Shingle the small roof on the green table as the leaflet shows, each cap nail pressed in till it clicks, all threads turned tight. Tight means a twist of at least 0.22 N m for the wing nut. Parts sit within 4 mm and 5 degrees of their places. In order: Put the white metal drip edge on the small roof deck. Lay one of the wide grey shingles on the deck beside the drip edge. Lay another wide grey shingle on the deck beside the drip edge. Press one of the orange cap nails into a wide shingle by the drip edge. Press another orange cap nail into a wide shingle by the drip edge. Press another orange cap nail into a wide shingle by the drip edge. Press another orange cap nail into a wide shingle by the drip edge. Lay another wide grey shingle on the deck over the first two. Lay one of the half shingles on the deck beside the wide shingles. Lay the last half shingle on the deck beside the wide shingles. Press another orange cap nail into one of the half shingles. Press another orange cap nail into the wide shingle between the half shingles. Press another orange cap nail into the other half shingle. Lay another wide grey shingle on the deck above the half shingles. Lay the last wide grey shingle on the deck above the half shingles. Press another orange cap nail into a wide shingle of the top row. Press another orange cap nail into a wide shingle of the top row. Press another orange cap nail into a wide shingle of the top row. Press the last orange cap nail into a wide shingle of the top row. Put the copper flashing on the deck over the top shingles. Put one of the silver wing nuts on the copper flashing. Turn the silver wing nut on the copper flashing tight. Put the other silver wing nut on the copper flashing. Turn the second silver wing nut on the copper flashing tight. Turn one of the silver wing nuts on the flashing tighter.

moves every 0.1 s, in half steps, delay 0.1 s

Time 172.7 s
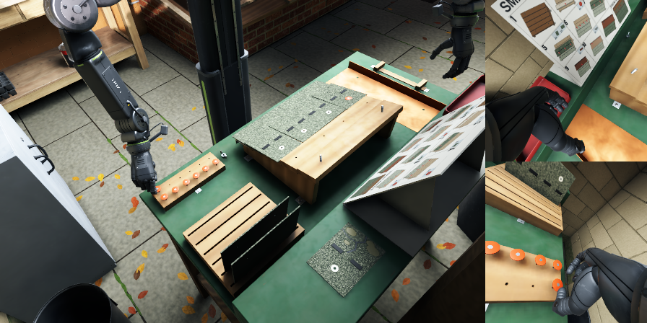C550 R419690388500600501519500402016t514520590i514560592m505537562r492534555l482533550e398575426 L634649457478594526468468589060t512497605i518425605m503424605r490424602l477424591e597597529

R499518504
R499524504e517522489
R499524504498502500500
R500518502
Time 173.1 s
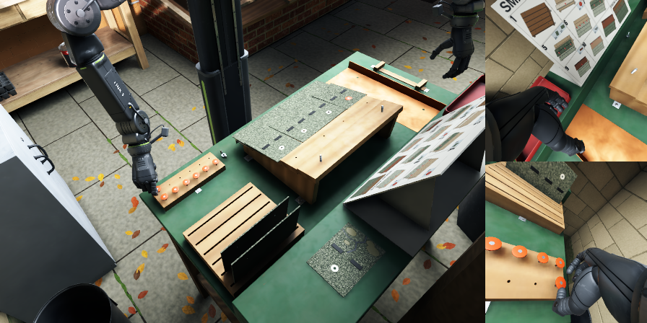C550 R419693388500600501519501402016t514520590i514560592m505537562r492534555l482533550e400578425 L634649457478594526468468589060t512497605i518425605m503424605r490424602l477424591e597597529

R500510502
R500504502500500502500
hold
Rt500501500i500497500
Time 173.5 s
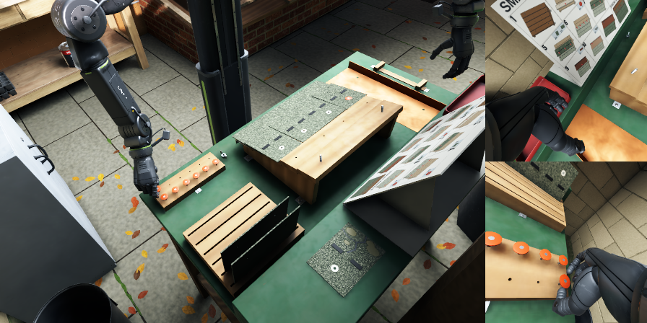C550 R419695388500600500519500402016t514520590i514560592m505537562r492534555l482533550e401580425 L634649457478594526468468589060t512497605i518425605m503424605r490424602l477424591e597597529

Rt500503500i500495500
Rt500503500
Rt501504500i501495500
hold
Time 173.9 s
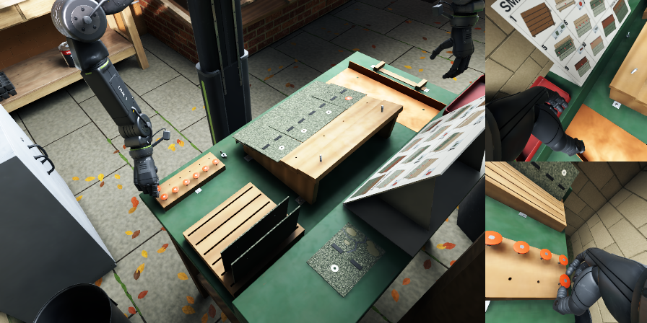C550 R419695388500600500519500402011t514522591i514555592m505537562r492534555l482533550e401580424 L634649457478594526468468589060t512497605i518425605m503424605r490424602l477424591e597597529

Rt500503500
Rt499500499i500498499
Rt499501498i500496498m500500498r500500498l500500498
R500498502t500501499m500500497
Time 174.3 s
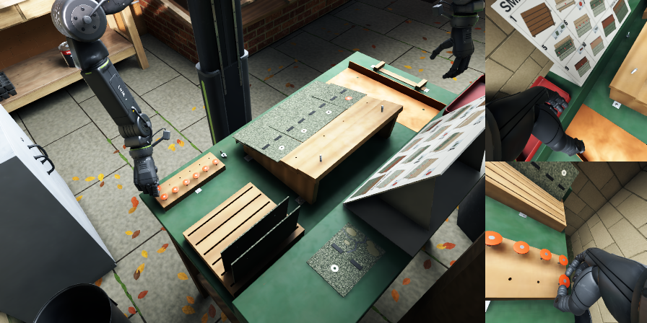C550 R419695388500600500519500402010t514523591i515554592m505537562r492534555l482533550e401579425 L634649457478594526468468589060t512497605i518425605m503424605r490424602l477424591e597597529

R499492504t501504499i501496499r500500498
R499480504m500500497r500500498l501500498
R501460504r500500498
R507442506i500496499m500500497r500500498l501500498
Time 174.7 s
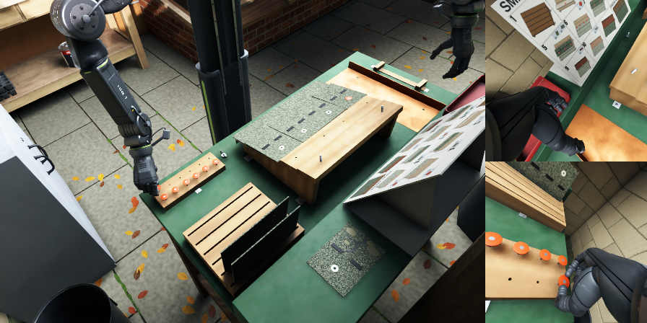C550 R419693388500600500519500402008t514524590i515552591m505537558r492534552l482533547e400577425 L634649457478594526468468589060t512497605i518425605m503424605r490424602l477424591e597597529

R531428515500496500500t500504499r500500498
R557424527498492500500
R585434540498484500500
R600452547496478499500t500500501i500503501m500500504r500500503l500500503
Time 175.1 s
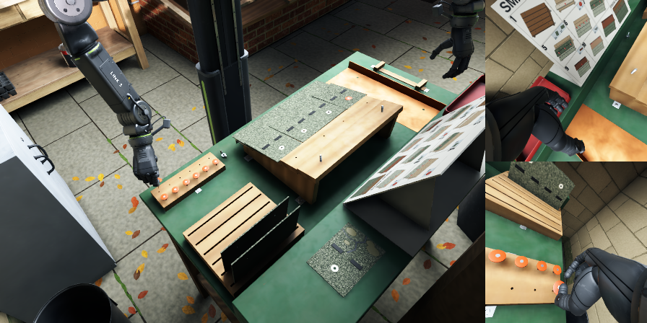C550 R425682391499600499521499402003t514527590i515549591m505537556r492534550l483533546e395568428 L634649457478594526468468589060t512497605i518425605m503424605r490424602l477424591e597597529

R610470549496472499500
R582484537497478497500
R546492523498486498500m500500504r500500502
R514496509l500500502
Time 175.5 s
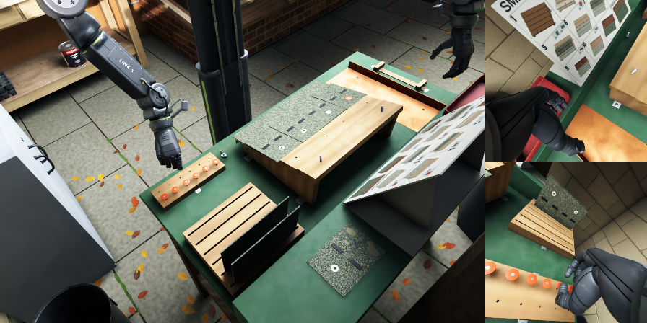C550 R441677398500600497534497406005t514527591i515552592m505537560r492534553l483533548e396569428 L634649457478594526468468589060t512497605i518425605m503424605r490424602l477424591e597597529

Rr499500502
hold
hold
hold
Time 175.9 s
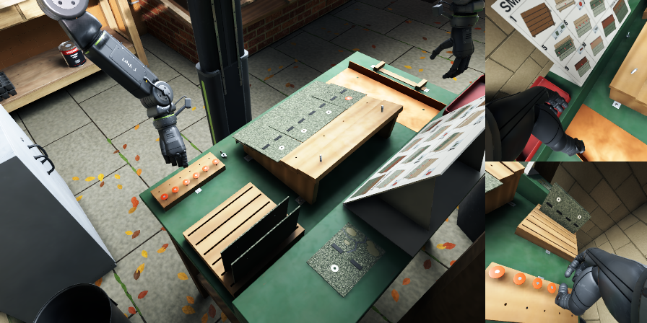C550 R442677398500600497535497407005t514527591i515552592m505536562r491534555l482533550e396569428 L634649457478594526468468589060t512497605i518425605m503424605r490424602l477424591e597597529

hold
hold
hold
hold
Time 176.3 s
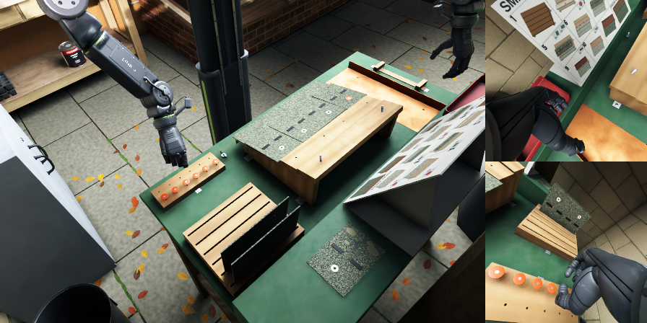C550 R442677398500600497535497407005t514527591i515552592m505536562r491534555l482533550e396569428 L634649457478594526468468589060t512497605i518425605m503424605r490424602l477424591e597597529

hold
hold
hold
hold
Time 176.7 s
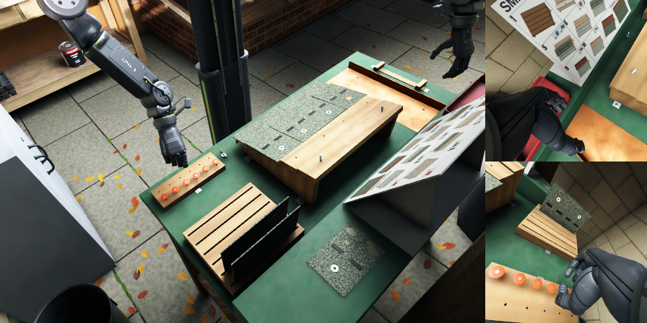C550 R442677398500600497535497407005t514527591i515552592m505536562r491534555l482533550e396569428 L634649457478594526468468589060t512497605i518425605m503424605r490424602l477424591e597597529

hold
hold
hold
hold
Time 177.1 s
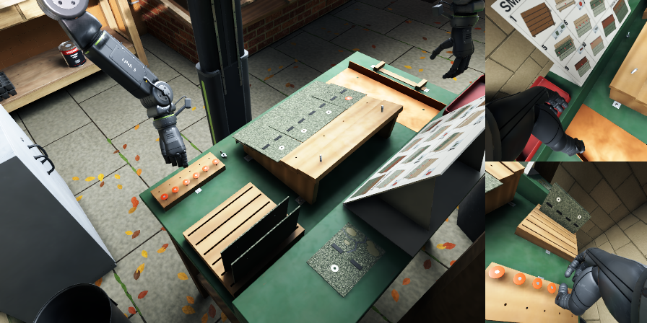C550 R442677398500600497535497407005t514527591i515552592m505536562r491534555l482533550e396569428 L634649457478594526468468589060t512497605i518425605m503424605r490424602l477424591e597597529

R499498506
R491494514
R477490530
R453484553
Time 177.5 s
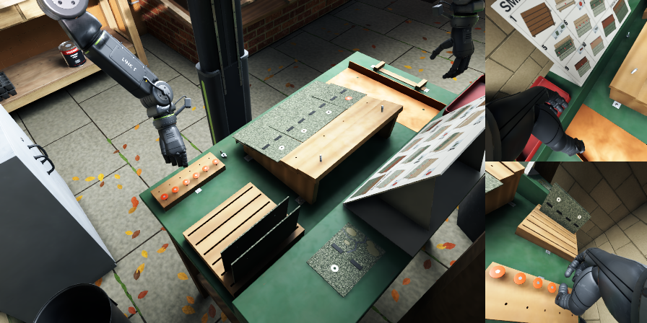C550 R441676400500600497535497407005t514527591i515552592m505536562r491534555l482533550e395568428 L634649457478594526468468589060t512497605i518425605m503424605r490424602l477424591e597597529

R434480575502500502500
R419482595505500505500
R411488603508500508500
R406494606512500509500
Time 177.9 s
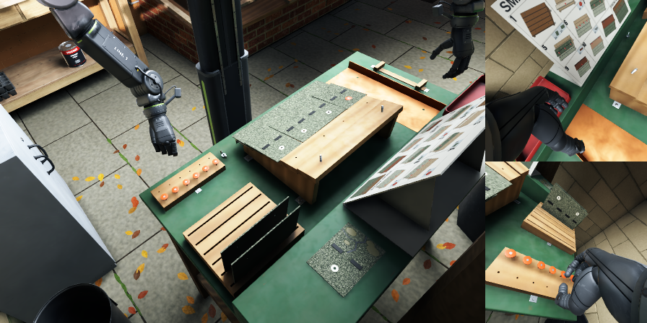C550 R430673412499600498535499406005t514527591i515552592m505536562r491534555l482533550e391561433 L634649457478594526468468589060t512497605i518425605m503424605r490424602l477424591e597597529

R405498604514500509500
R405498604516500512500
R405500604516500512500
R405500606516500512500
